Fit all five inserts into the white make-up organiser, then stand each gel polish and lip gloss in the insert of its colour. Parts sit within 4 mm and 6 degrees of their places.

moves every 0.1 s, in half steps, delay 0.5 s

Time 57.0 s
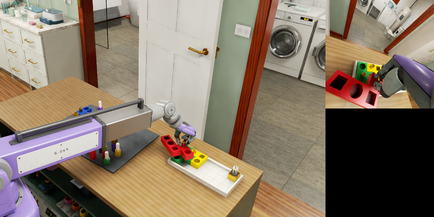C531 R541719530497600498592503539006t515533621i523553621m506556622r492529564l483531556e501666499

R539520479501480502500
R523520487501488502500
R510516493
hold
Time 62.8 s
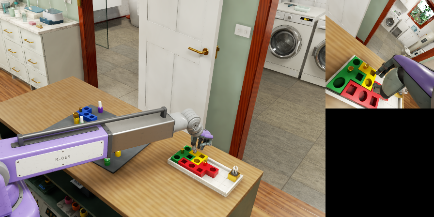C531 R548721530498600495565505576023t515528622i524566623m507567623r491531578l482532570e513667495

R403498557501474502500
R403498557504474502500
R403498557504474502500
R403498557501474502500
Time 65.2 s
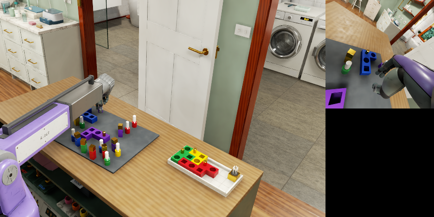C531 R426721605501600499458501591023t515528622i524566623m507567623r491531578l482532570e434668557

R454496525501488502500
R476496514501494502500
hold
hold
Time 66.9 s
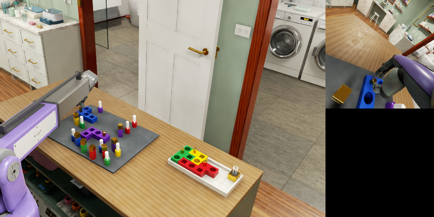C531 R401731621500600500437500578023t515528622i524566623m507567623r491531578l482532570e417677577

hold
hold
hold
Rt500503500i500496500m500496500
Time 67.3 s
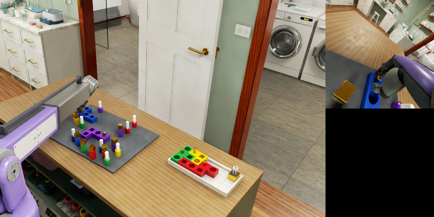C531 R401736621500600500437500578023t515528622i524566623m507567623r491531578l482532570e417681577

Rt500504500i500494499m500495500
Rt500504500i500494499m500495500
Rt500505500m500495500
Ri500502500m500495500
Rt500505500i500503501m500495500
Rt500504500m499500500
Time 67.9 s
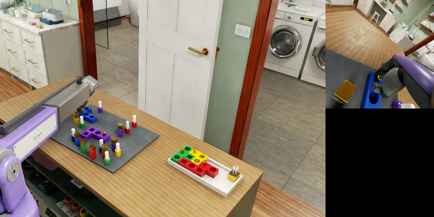C531 R401736621500600500437500578018t515530622i524563623m507564623r491531578l482532570e417681577

Rt500505498i500499500m499497498
Rt501512495i499494499m499493497r500499496l501500497
Rt502518492i498491498m499488495l502499496
R499492498t502518492i498492498m499488495r500499496
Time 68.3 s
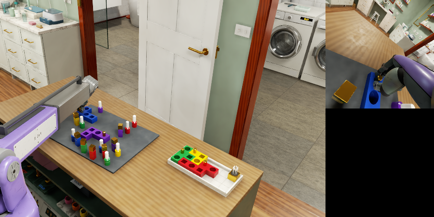C531 R401735621500600500437500578012t515534622i524563623m507559624r491531578l482532570e417681577

R499480498t502519492i499491498m500488495r500499496l502500496
R501458497m500490495r500499496l502500496
R501436497t501519492r500499496l501499496
R501422497r500499496l501499496
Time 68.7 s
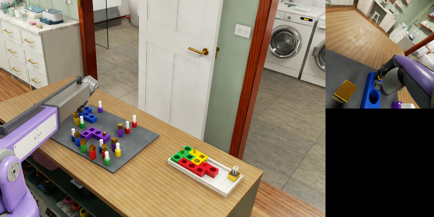C531 R401736621500600500437500578007t516537621i523560622m506558623r492530575l482532568e417681577

R499420498
R499432498m500491496r500499496l500500497
R499454498
R502474499r500500496
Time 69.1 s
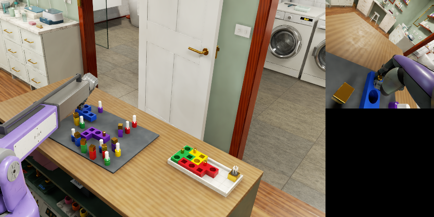C531 R401728621500600500437500578006t516537621i524560622m505556622r492529572l484531562e417675576

Rl500501499
hold
Rr500500497
hold
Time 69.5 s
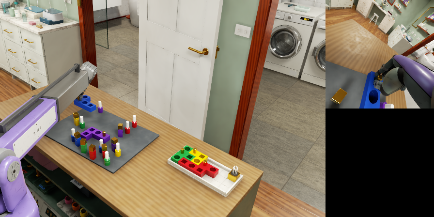C531 R400715621500600500437500578006t516537621i524560622m505557622r492528568l483530558e417663576

R501496497
R504486495500502500500
R509476492500506500500
R524472486500512500500
R539472479500520500500
R552476473500530500500
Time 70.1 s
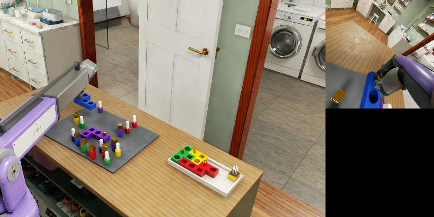C531 R401714621500600500437500578006t516537621i524560622m506557622r492528564l483531557e417662577

R561480469500536500500
R569484466500538500500
R570488465499538498500t500519492l501500500
R572492464499538498500
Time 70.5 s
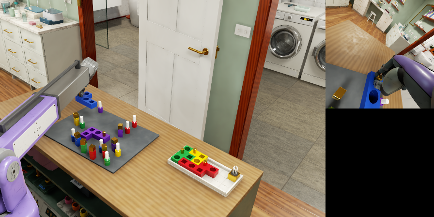C531 R406709619500600500444500583006t515537621i524560622m506557622r492528564l483531557e420658573

R571494462499540498500
R571496462499540498500
R572496464499540498500
R570496465499540498500
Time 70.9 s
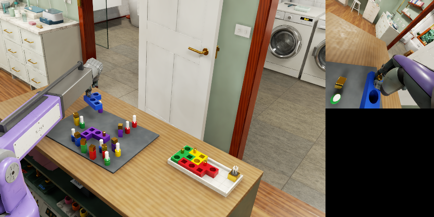C531 R419707612500600499468501595006t515537621i524560622m506557622r492528564l483531557e426656563

R570498465499540498500
R570498465499540498500
R570498465499538498500
R571498462499538498500
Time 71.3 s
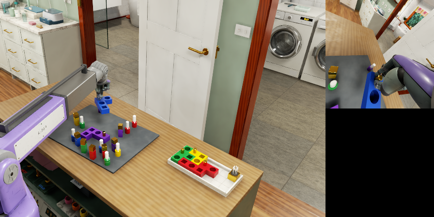C531 R434706605499600499497501600006t515537621i524559622m506557623r492528564l483531556e432655554

R571498462499540498500
R572500464499540498500
R570504465499540498500
R570512465499540498500
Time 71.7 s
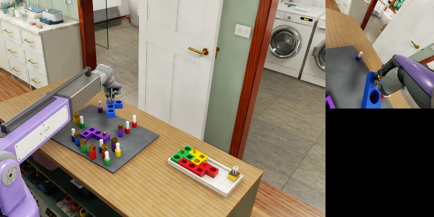C531 R449706598499600498525502597006t514537621i524559622m506557623r492528564l483531556e438655547

R569518463499540498500
R570530465498540497500
R569544466496538498500i498491498
R558562471497532499500
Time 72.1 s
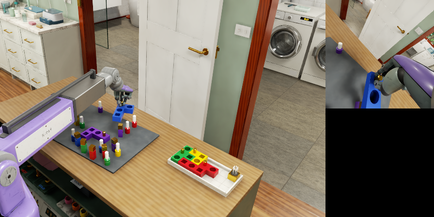C531 R464707591499600498552502585006t514537621i524559622m506557623r492528564l483531556e444656543

R544572476499524498500
R525572483499514498500
R510562493499506498500
R502542496
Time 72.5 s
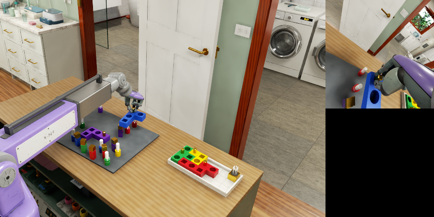C531 R479714584499600497574503567006t514537621i524559622m506557623r492528564l483531556e451661541

R501524497
R498510497
hold
R499498498
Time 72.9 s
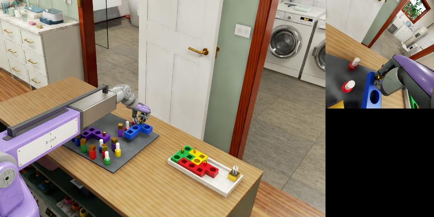C531 R485728581499600497582503558006t514537621i524559622m506557623r492528564l483531556e454674541

hold
hold
R501500497500502500500
R499504498499506498500
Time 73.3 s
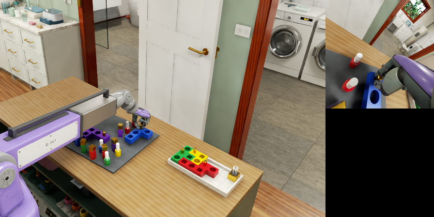C531 R485732581499600497582503558006t514537621i524559622m506557623r492528564l483531556e454677541

R499508498499508498500
R498510497498510497500
R498508497498508497500
R499504498497506499500
hold
R501498497500500500500
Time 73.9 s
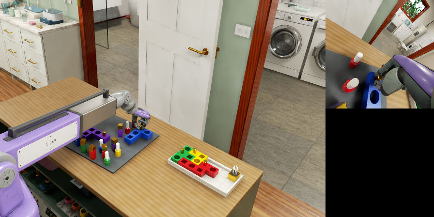C531 R485734581500600496584502555006t514537621i524559622m506557623r492528564l483531556e453678542

hold
Rt503519492i498491497
hold
Rt501510496i499495499m500495498
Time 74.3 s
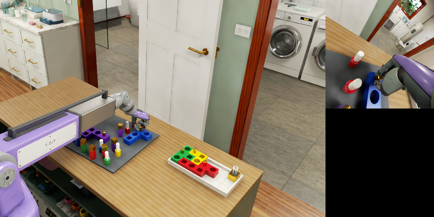C531 R485735581500600494586502551006t514537621i524559622m506557623r492528564l483531556e452680544

Rt499500500i500499500m500501500r500500499
Rt499499500i500499500r500499500
Ri499500500r499500500
Rt500500499i500501500m500501499r500501500
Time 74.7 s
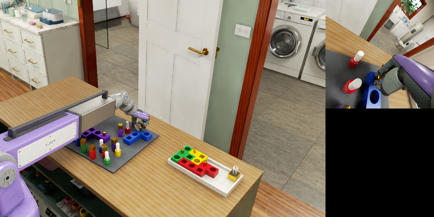C531 R485735581501600495586502551006t515537621i524560622m506557623r492528564l483531556e452680543

Rt500499499r500501500
Rt500496500i500505501m500505500l500500501
Rt500495500m500507500r500500503l499500502
Rt500497500i500503500m501505500r499501509l499500508
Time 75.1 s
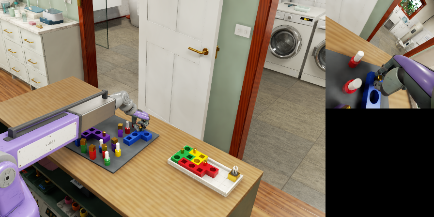C531 R485735581501600495586502551010t514535622i524561622m506558623r492528565l483531556e452680544

Ri500500499l500499508
Rt501500501i500499500m500500501r499502508l500501509
R501496497l500502507
Rm500499500
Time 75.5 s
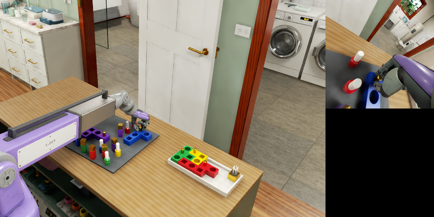C531 R485735581501600495586502551018t514532621i524565623m506563622r492529566l483531557e452680544

R499494498r500501501
hold
hold
R501496497l500500501
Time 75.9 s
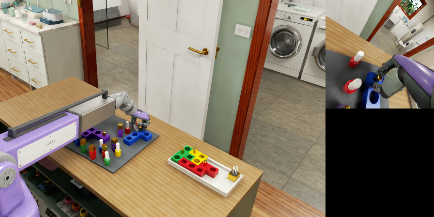C531 R485735581501600495586502551020t515530622i524565623m506565623r491530576l482531568e452680544

hold
R501490497l500500501
R501480497
R501468497
R501456497500496500500
R499460498500494500500
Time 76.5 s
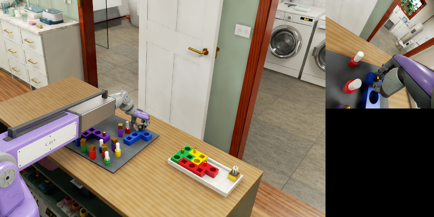C531 R485735581501600495586502551019t515530622i524565623m506564623r491532578l482532570e452679544

R499476498500492500500
R501494497501488502500
R501498497501480502500
R501498497501474502500
